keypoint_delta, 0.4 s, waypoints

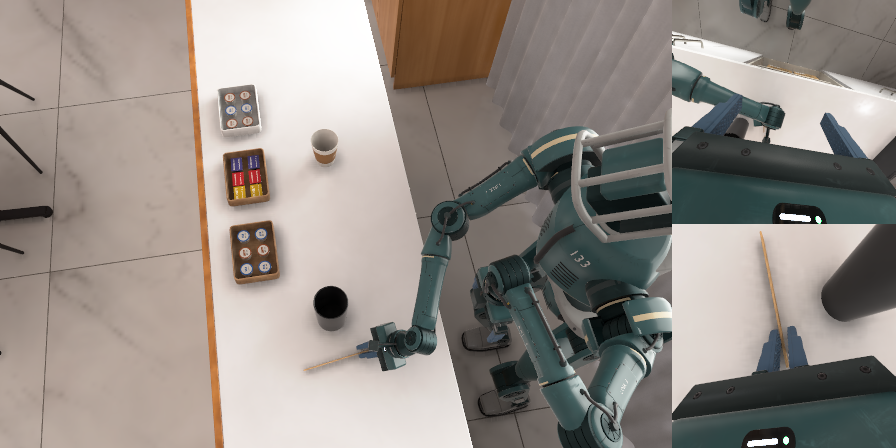R 56 1616 442, -63 77 9, -27 -33 90, 12. L 308 1285 437, 0 100 0, 16 0 -99, 110. Camera 2515, -1 89 45, 100 1 0

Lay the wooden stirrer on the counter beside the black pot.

R500503500512511463493493524 L498501498500500501500500501
